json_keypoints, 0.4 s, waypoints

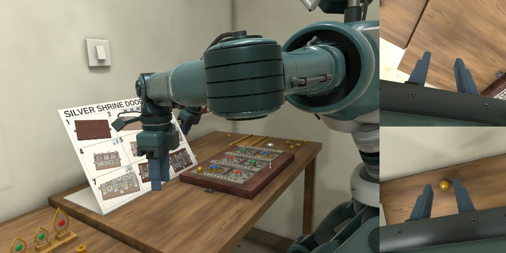R 691 -117 70, 49 0 -87, 0 -100 0, 35. L 330 410 113, 0 0 -100, 34 -94 0, 40. Base. Camera -88 834 359, 60 -77 -21, -80 -60 -5
{"right": {"points": [632.2, -117.5, 174.6, 690.9, -90.1, 69.9, 691.1, -144.8, 70.1]}, "left": {"points": [330.4, 410.6, 233.1, 340.8, 382.1, 113.2, 320.1, 438.8, 113.1]}, "base": [0.0, 0.0, 0.000]}

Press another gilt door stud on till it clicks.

{"right": {"points": [634.3, -117.4, 167.4, 693.8, -89.8, 63.3, 694.1, -144.5, 63.3]}, "left": {"points": [330.3, 410.6, 233.2, 340.7, 382.0, 113.2, 320.0, 438.7, 113.1]}, "base": [-0.2, 0.1, 0.000]}
